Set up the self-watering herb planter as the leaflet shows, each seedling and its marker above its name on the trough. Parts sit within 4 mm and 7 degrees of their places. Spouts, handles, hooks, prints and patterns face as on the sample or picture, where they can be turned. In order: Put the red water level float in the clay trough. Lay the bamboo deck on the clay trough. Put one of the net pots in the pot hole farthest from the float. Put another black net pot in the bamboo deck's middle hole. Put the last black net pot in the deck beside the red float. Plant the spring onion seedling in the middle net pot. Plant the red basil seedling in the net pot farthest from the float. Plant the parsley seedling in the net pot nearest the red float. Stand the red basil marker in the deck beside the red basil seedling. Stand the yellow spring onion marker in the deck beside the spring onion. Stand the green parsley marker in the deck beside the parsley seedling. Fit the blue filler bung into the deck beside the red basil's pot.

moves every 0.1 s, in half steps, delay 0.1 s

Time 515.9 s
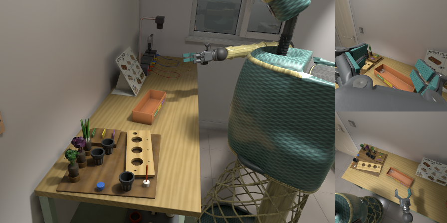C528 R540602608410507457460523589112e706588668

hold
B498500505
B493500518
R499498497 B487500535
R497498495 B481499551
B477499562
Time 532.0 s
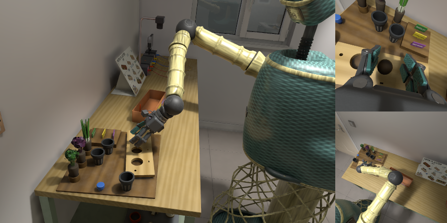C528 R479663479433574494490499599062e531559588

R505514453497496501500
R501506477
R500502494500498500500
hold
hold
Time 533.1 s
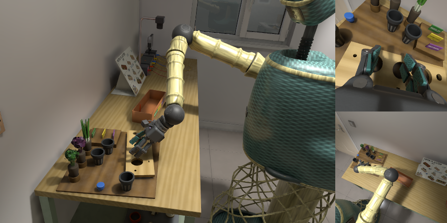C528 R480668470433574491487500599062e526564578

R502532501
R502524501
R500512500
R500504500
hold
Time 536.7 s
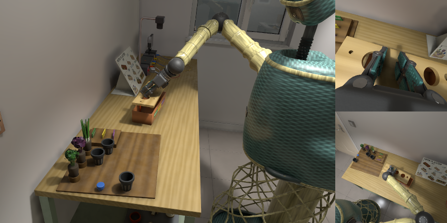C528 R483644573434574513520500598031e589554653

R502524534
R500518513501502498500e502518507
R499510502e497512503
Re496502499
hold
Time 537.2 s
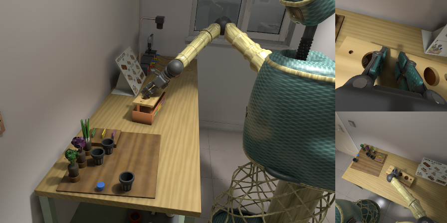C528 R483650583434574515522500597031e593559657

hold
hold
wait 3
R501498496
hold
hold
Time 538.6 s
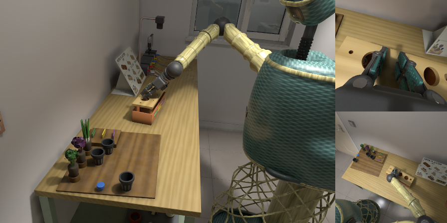C528 R482652582434574515522500597031e592561657

R503526499
R503520499
R501514498
R501508498
hold
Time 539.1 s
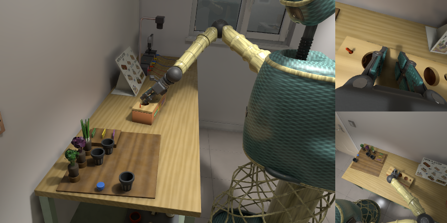C528 R482659582434573515522500597031e589564657

hold
hold
R500500500500500500539
hold
hold
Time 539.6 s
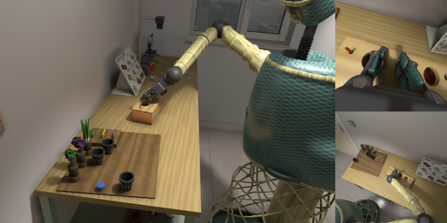C528 R482660582434573515522500597047e589564657

hold
hold
hold
R501498498
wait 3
R500494500
R499486496
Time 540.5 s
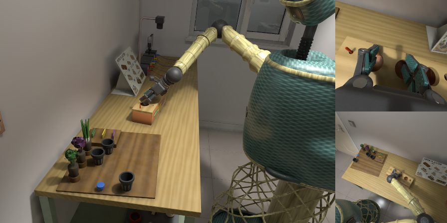C528 R482660582434574515522500597070e589564657

R498468487
R493452470500498500500
R482446439500494500500
R472454411500492500500
R462472389502490501500
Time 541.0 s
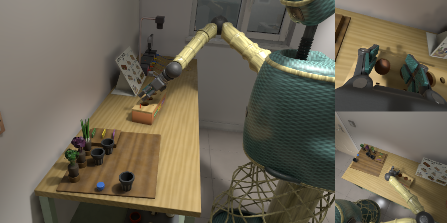C528 R479649573433573513520500598070e587558653

R454486374502486501500
R454496370500484500500
R452498367499484502500
R454500370499482502500
R454504370499482502500
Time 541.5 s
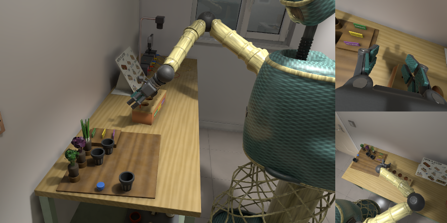C528 R467647540432573505507499600070e563552633

R454506370499482502500
R454508370499482502500
R454512370499482502500
R454514370497482501500
R454518374497484501500
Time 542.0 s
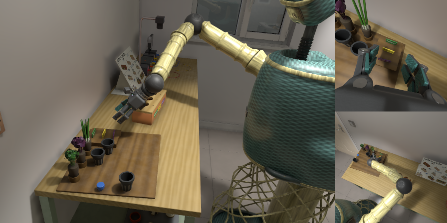C528 R455649504432573494491499600070e543553608

R458522383499488502500
R467528407499490502500
R477530434
R487524469499496502500
R495516490
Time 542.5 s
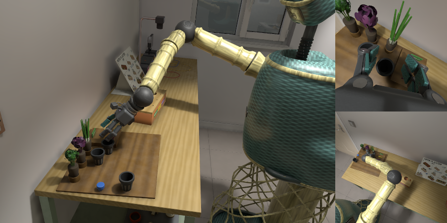C528 R446656479432572488482500598070e530560586

hold
R500500500
hold
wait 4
R499500502
hold
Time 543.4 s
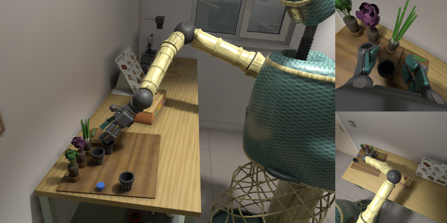C528 R445657479432572487481500598070e529562585

hold
R502500501
hold
R500502500
R503512499
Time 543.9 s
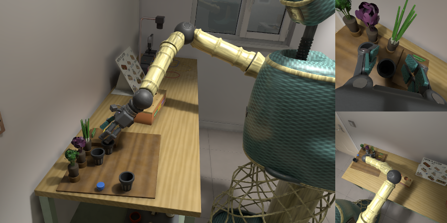C528 R445657479432572487481500598070e529562585

R504524499
R503532499
R500530500
R500518500
hold
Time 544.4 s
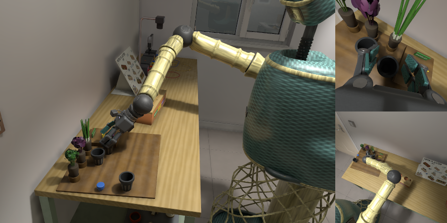C528 R446664479432572487481500598070e528566584

hold
R503500499498500499486
hold
R500500500
hold
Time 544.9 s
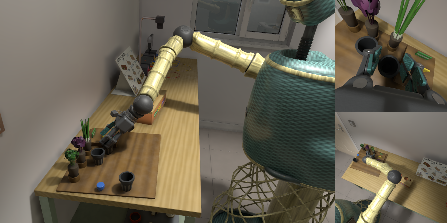C528 R446664479432572487481501598057e528567585

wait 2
R502494501
R506488502
R514468502
R523446505
R533426515
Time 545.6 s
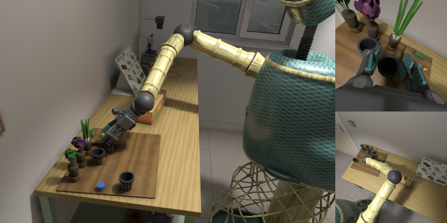C528 R448660479432572487481500598057e529565586

R541418528500502500500
R544422554500506500500
R542436579500508500500
R537454602500512500500
R535468619500516500500
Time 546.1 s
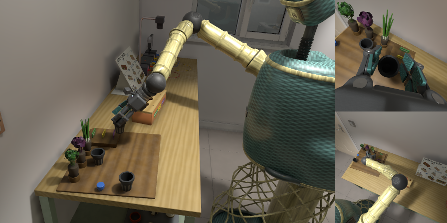C528 R459641493431571490486501599057e539550598

R534478624501518498500
R532482628501520498500
R532484628501520498500e569494587
R534484631502522501500e572498584
R534488631502522501500
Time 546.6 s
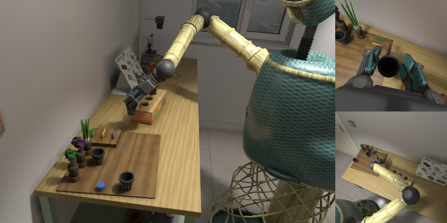C528 R467635526430572501502501600057e557546622

R534490631501522498500
R534492631501524498500
R534494631501524498500
R532496630503524499500
R534498631502522501500
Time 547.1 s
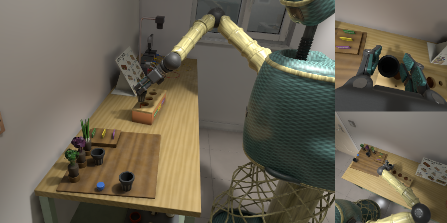C528 R476632561432572515522501597057e578546642

R534500629500522500500
R534502631501520498500e590532560
R533502626501518498500
R532508624500518500500
R528516608502516501500
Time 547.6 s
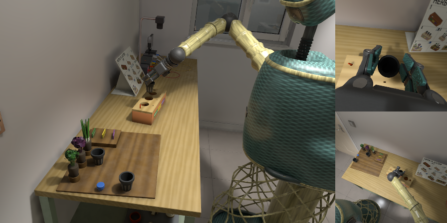C528 R485633595436572527539501592057e602553659

R524528588503512499500
R515536557
R509540532500504500500
R504530514
R501516503
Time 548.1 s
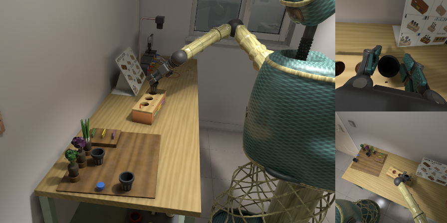C528 R490641613438572532546500589057e615562666

R499504497
hold
hold
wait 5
R499498497
hold
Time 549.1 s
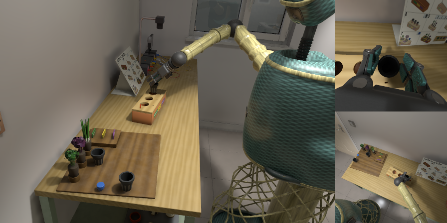C528 R490642613438572532546500589057e615563666

hold
R501500498
R501502498
R499508497
R496518499
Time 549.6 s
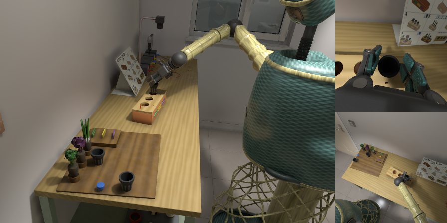C528 R490642613438572532546500589057e615563666

R496536501
R496548501
R498546499
R501540498
R501530498
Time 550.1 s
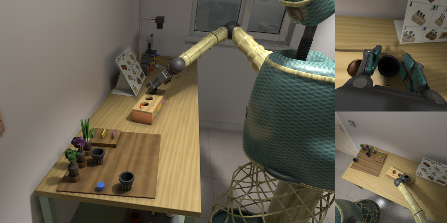C528 R489653613438572532546500589057e611566666

R500522500
R500510500
hold
hold
R501500498500500500513
hold
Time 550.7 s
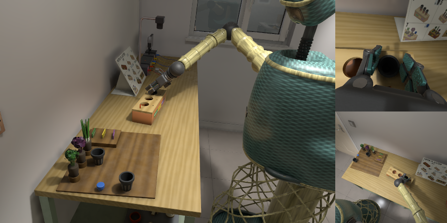C528 R489657613438572532546500589057e609568666

hold
hold
hold
hold
R501494498
R501486496
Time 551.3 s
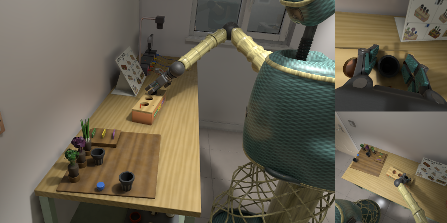C528 R489657613438572532546500589070e609568666

R500470485
R495456469500498500500
R485452441502494501500
R477460415502492501500e446468472
R467476395500488500500e421472458
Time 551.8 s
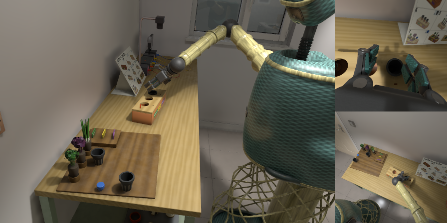C528 R487648604437572530543500590070e607563664

R461490380500486500500e407472449
R458498375500484500500e401476441
R456498375500484500500
R458500375500482500500
R458500375500480500500
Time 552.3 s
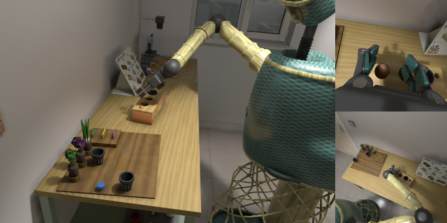C528 R476646572434572522531500595070e583556650

R458502377499480502500
R459504378499480502500
R458504377500478500500
R458508375498478499500
R459508378497480501500
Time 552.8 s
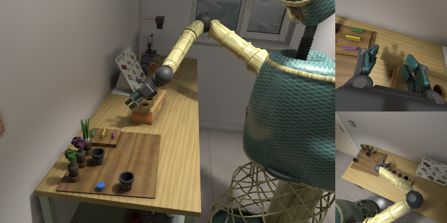C528 R465647539431572510513499599070e560553630

R459510378499480502500
R458512377499478502500
R458514377500478500500
R461516380500480500500
R459516378499482502500
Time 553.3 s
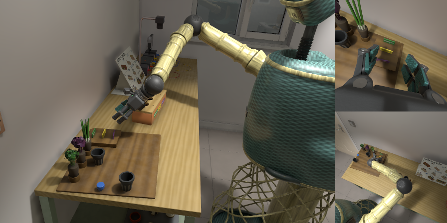C528 R454650506431572497495500600070e542555608

R459518380499482502500
R459520380497482501500
R458516382497484501500
R462516389499486502500
R467514405499488502500
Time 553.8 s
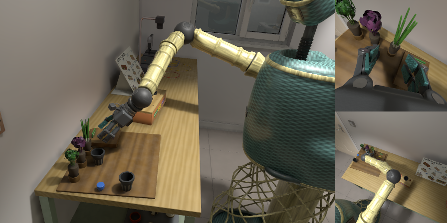C528 R443655474432572486480500598070e529562584

R475512429500492500500
R483504461
R491500482499498502500
R497500495
hold
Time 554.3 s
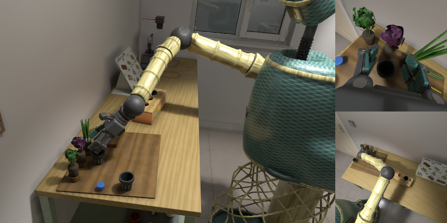C528 R438657460432571482475500597070e524566570

hold
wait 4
R499500502
hold
R501500503
hold
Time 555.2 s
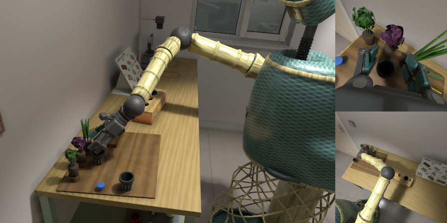C528 R438658460432571482475500597070e524566570

hold
R503512499
R507524498
R507532498
R503528499
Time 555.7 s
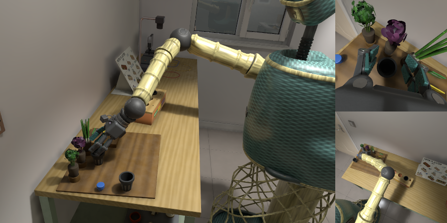C528 R439661460432571482475500597070e523568570

R500518500
hold
hold
hold
R502500501500500500486
hold
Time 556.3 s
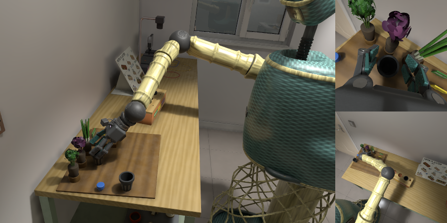C528 R439664460432571482475500597070e523571569

hold
hold
R499500497500500500497
hold
R500498500500500500496
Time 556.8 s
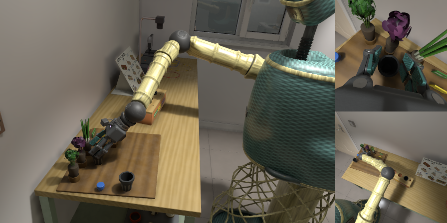C528 R439664460432571482475500597057e523571569

R502500501500500500509
hold
R500500500
hold
hold
